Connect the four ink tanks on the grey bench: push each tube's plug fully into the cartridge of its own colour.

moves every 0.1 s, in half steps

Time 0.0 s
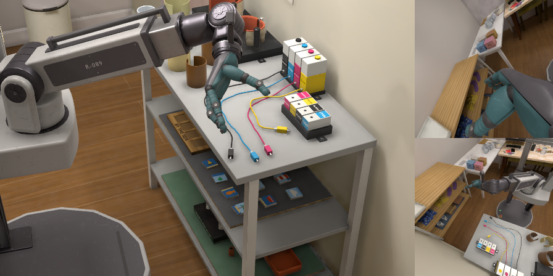C536 R517697547560530425421540453093t515490622i521603619m504605623r487605619l472601598e487684603

R502500501
Rm500499500
Ri498500500m500485501r500493502l500498501
Ri496500500m500461494r500464501l501481507
Ri495500500m501443477r501442485l504457503
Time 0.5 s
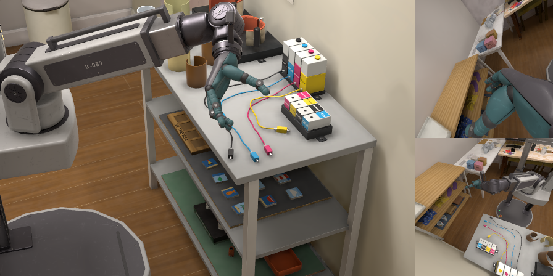C536 R517697547560530425421540453085t515490622i518603619m504577621r487582623l472590603e487684603

Rm502449466r503440464l509440482
Rm502471471r504462462l509452467
Rr503484473
Rm501497494r501498490l502495487
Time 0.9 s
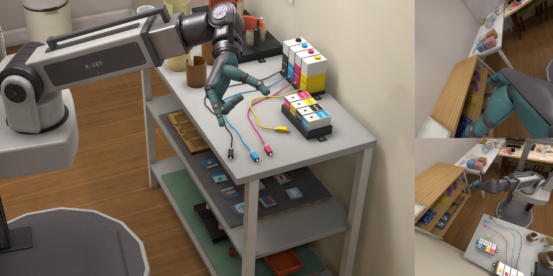C536 R517697547560530425421540453065t515490622i516603619m506537589r491532582l481533575e487684603

Rr500499495l502499498
Rl501499498 B495499500
Rm500500499r500499497 B483498500
B468496500
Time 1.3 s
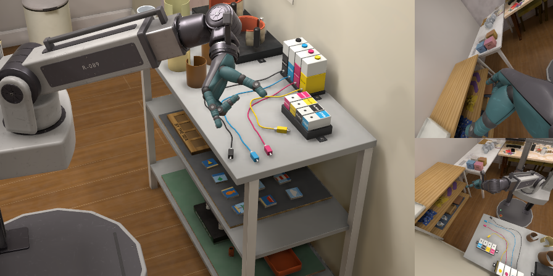C536 R515698546559530425421540453065t515490622i516603619m507536587r491532580l481532572e484684602

Rl501500498 B455494500
Rl501500499 B447492500
B445492500
B450493500
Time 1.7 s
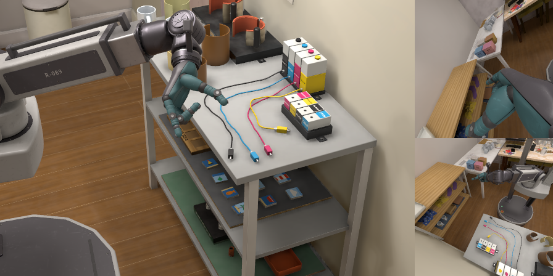C536 R492697536560530425421540453065t515490622i516603619m507536587r491532579l481532571e465684594

B460494500
B474496500
hold
hold
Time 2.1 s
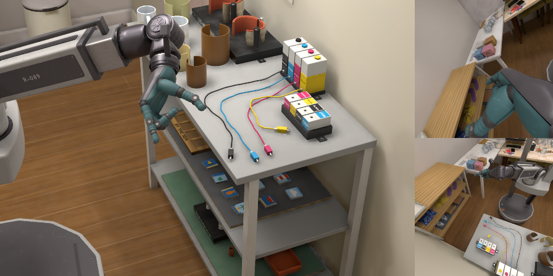C536 R484697533560530425421540453065t515490622i516603619m507536587r491532579l481532571e454684590

hold
hold
hold
hold
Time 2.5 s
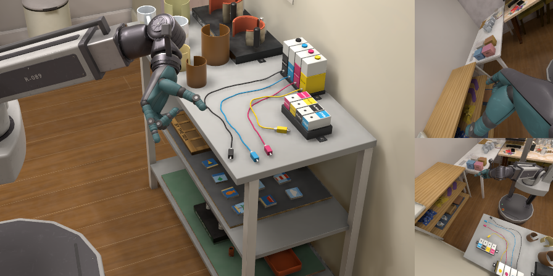C536 R484697533560530425421540453065t515490622i516603619m507536587r491532579l481532571e454684590

hold
R513498505493496502500t500501500
R524498510487492501500t500504500i499496501
R534498518478486502500t500508500i499493502
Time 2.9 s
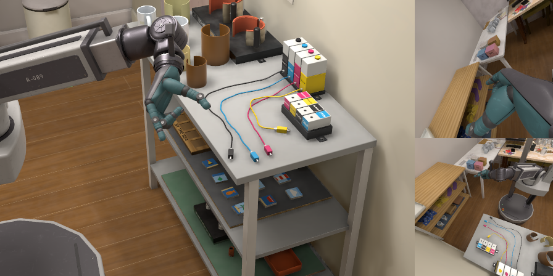C536 R487697534562525426423536448061t515493622i515601619m507536587r491532579l481532571e454686591

R539498522471480503500t500510500i500491502
R541500527467478506500t500511500i500492502
R541502527467478506500t500511500i500493502
R540504529467478506500t500511500i500495501
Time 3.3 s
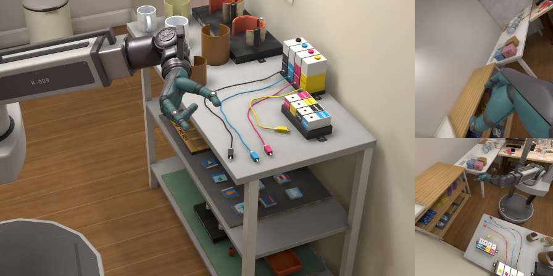C536 R496696540572512432431518430043t515506622i515591622m507536587r491532579l482532571e455695596

R539506526467478506500t500510500i500493501
R537508527468478509500t500507500i500492501
R537510527470478512500t500505500i500491501
R537510527470478512500t500504500i500490500
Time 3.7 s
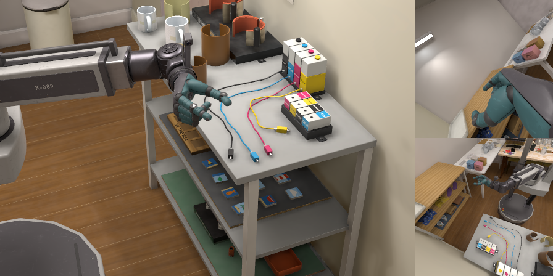C536 R504697546582503442442496418029t515515622i515581623m507536587r491532579l482532571e454704599

R537512527470478510500t500504500i500489500
R535514527470478512500t500505500i500490500
R535514527471478514500t500506500i500496500
R535514527471478514500t500506500i500497500
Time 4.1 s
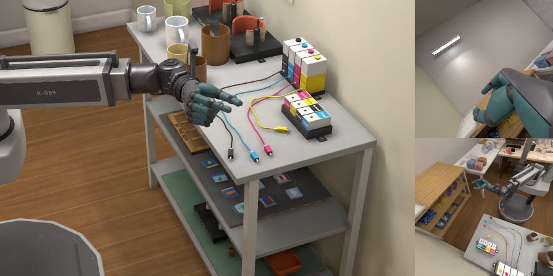C536 R511700552589500455457473414018t515521622i515571623m507536587r491532579l482532571e454713600

R535516527473478515500t500500499i500493499r500499499
R533516526473478515500t501512496i502482496m500499496r500499496l501500497
R531516525472478517500t500502500i500501500m499500500r500500499l501500500
R530516527472478517500t500505499i500499500l501500500
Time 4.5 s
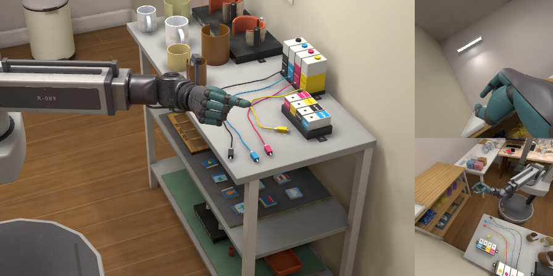C536 R518703557595502467472454416005t516528620i516560621m506536585r491531577l482532569e453719598

R532518528472478517500t501510498i501493499m500499498r500499497l501500498
R530518527474478518500t500501500i500503500m500500501r500500501l500500501
R530518527473480519500t499495502i499509501r500500501
R528516528473480519500m500501502l500501502
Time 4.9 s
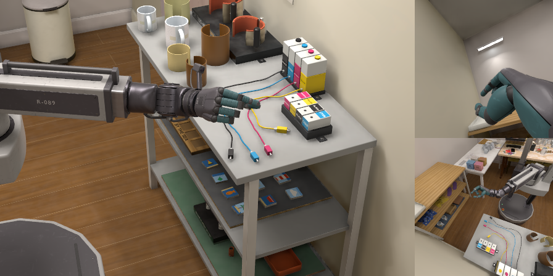C536 R524707563598510481492435424006t515530621i516565622m506536586r491531578l481532570e452723595

R528516528473480519500
R528516528474480522500
R525516529474482522500
R525516529474482522500
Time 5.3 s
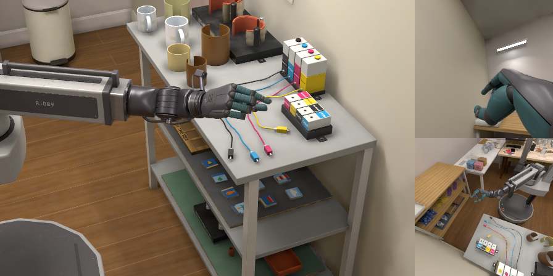C536 R530711571597524492515421440013t515525622i515570623m506537587r491531578l481533570e452723593

R524518531474482522500
R522518530473482524500
R522516532473482524500
R521516534473484524500
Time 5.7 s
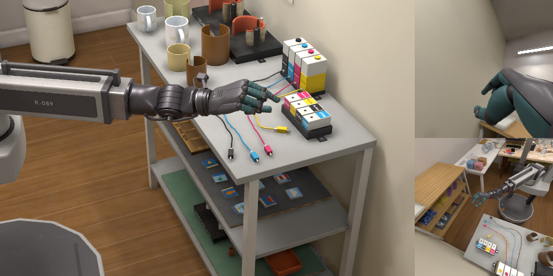C536 R534715576592538497533416457013t515525622i515570623m506537587r491531578l481533570e453721591

R520518536473486524500
R518520537473486524500
R518518537473486524500
R516520536473486526500
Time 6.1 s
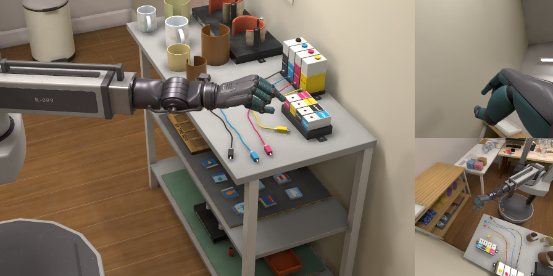C536 R538720585583555496553418480013t515525622i515570623m506537587r491531578l481533570e456718592

R515520538473488526500
R512522539473490526500
R512524539473492526500
R511526539473492526500
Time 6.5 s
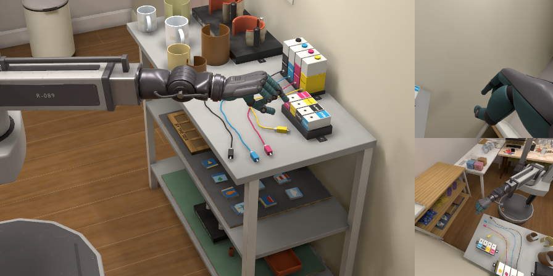C536 R540726592572568489569427500013t515525622i515570623m506537587r491531578l481533570e460714596

R509526538473492526500
R509526538472494528500
R508528535472496528500
R505532536473496526500
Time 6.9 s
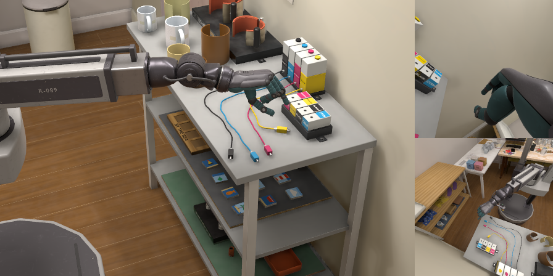C536 R541732599558578476581444516013t515525622i515570623m506537587r491531578l481533570e464711603

R503534536473496526500
R502534533470498527500
R500534532470500527500
R497536529471502525500
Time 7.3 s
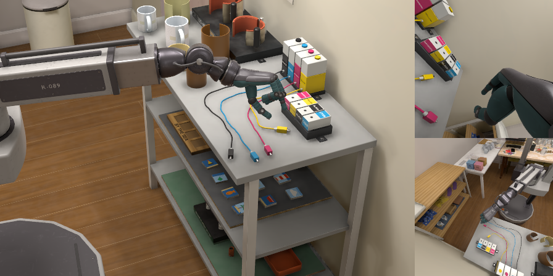C536 R541739606543581460590465527013t515525622i515570623m506537587r491531578l481533570e469710613

R495536528471502525500
R494538526469502524500
R495538524470504522500
R492536520472506521500
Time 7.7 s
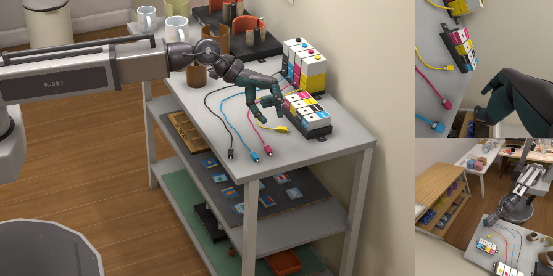C536 R539747610529576442595487529013t515525622i515570623m506537587r491531578l481533570e474713624

R491532518473506519500
R489526511479504515500
R491518505486502509500
R495508502
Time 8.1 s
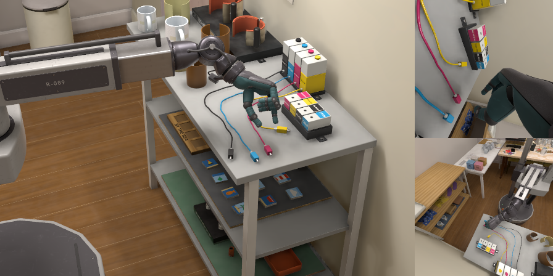C536 R537752612520569431596500528013t515525622i515570623m506537587r491531578l481533570e476716631

hold
hold
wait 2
R502514494
R504530489t501503500i500499500
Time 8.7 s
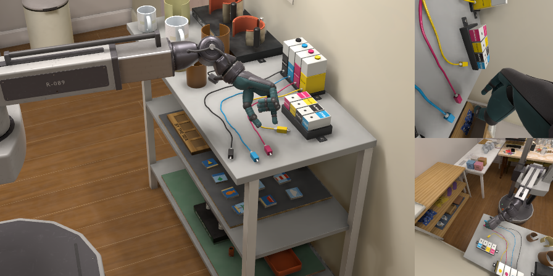C536 R537753612520569431596500528013t515525622i515570623m506537587r491531578l481533570e476717631

R507550483499500502500i499500500
R507562481t501507498i501495499m500499498r500500498l501500499
R506562485t500501500i500499500m501500500r499500500l501500501
R504554491t500501500i500499500m500500501r499500500l501500501
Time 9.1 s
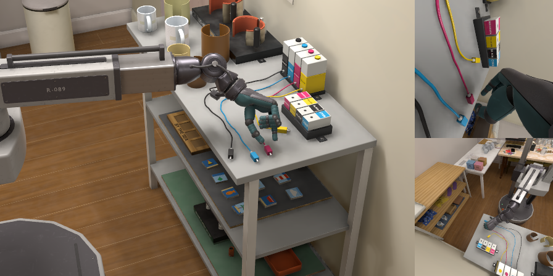C536 R538764609520569431596501528006t516530621i516567622m506536586r491531577l482532570e477726629

R502540494t500505499i500495500m500499499r500499498l501500499
R501524496t501512496i502488498m500498496r501499496l502499496
R501512498t500498500i500502500m500501500r501500500l501500501
Rt499494502i499505501m500501502
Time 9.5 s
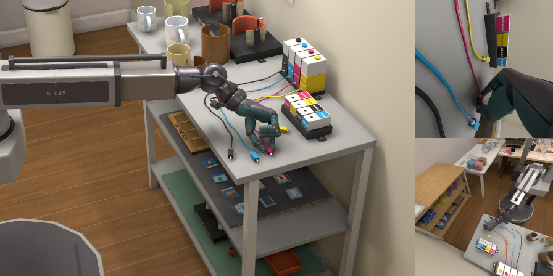C536 R538770608520569431596501528000t516535620i516561622m506535584r492531576l482532568e477731628

Rt499492502i498506501l500501502
Rt500500501i499504500l500501501
R500500500t501504500i500502500r499500500
Rt501505500
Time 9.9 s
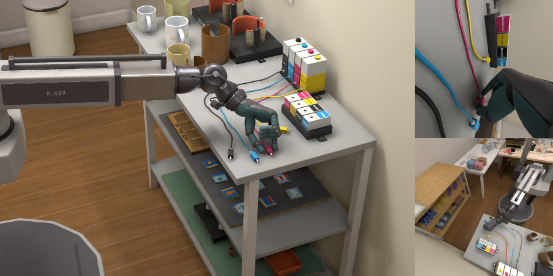C536 R538770608520569431596501528006t514531622i515568623m506536587r492531578l482532570e477731628

Rt501505500i500502500
Rt501504500
Rt501504500i500502500
Ri500502500
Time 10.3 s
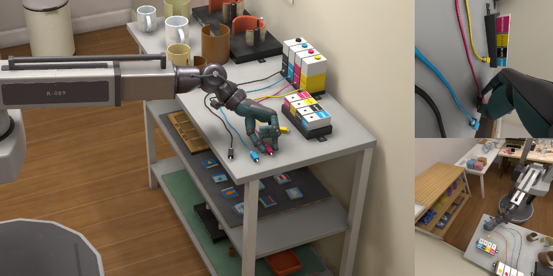C536 R538770608520569431596501528003t514536622i515570623m506536587r491531579l482533570e477731628

Rt501504500i500502500
Ri500502500
Rt501504500i500502500
Rt501504500i500503500
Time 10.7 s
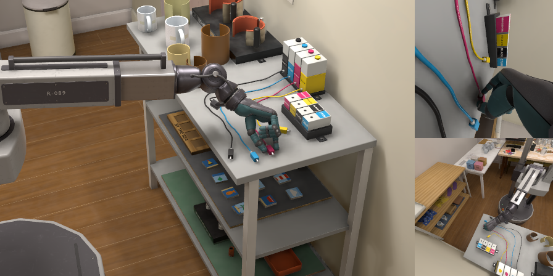C536 R538770608520569431596501528001t514538622i515572623m506536587r491531579l482533570e477731628

Rt501504500
Rt501505499
Rt501502499i500499500
Rt501505498i500496500m500498497r500499497l501499498
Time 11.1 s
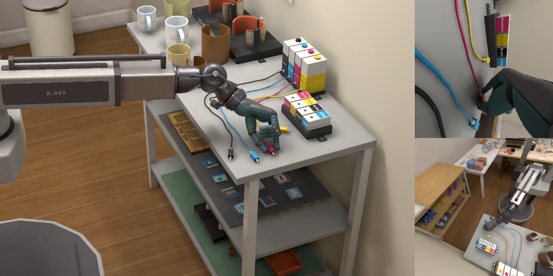C536 R538770608520569431596501528001t514539623i515574623m506537587r491531579l482533570e477731628

Rm500498496r501499496l501499496
Rm500498496r501499496
Rm500498496r500499496l501500497
Rt501505498i500499500m500498496r500499496l501500497
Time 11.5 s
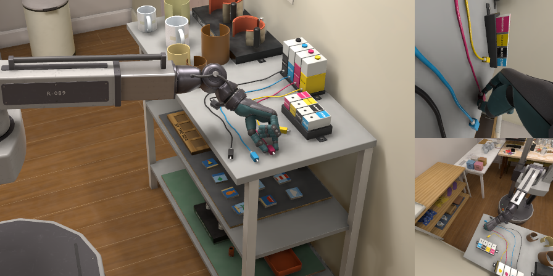C536 R538770608520569431596501528000t514540622i515570623m506536585r492530574l482532566e477731628

Rm500498496r500499496
Rm500498496
Rt501505498i500497499m500498496r500500498
Rt501507497i500495499m500498496r500500497l501500499
